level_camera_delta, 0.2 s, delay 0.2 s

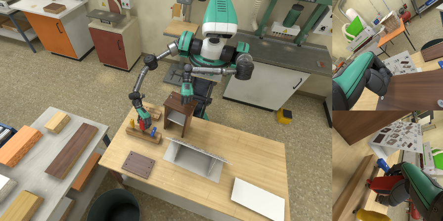R -135 1041 657, -22 90 -39, 89 2 -46, 62, tips 15 9 124, 21 86 125, 4 85 125, -13 86 122, -27 88 109. L 130 833 683, -3 95 -30, 8 30 95, 0, tips 21 -44 80, 18 -45 123, 6 -44 75, -10 -40 66, -22 -39 60. Base. Camera 1209, 2 80 60, 100 -3 0

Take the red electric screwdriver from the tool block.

R500500500500500500488t500506500i500493500m500493500r500494500l500494500 L500500500t501499500i499498500m500500500r500500500l500500500 B500500500
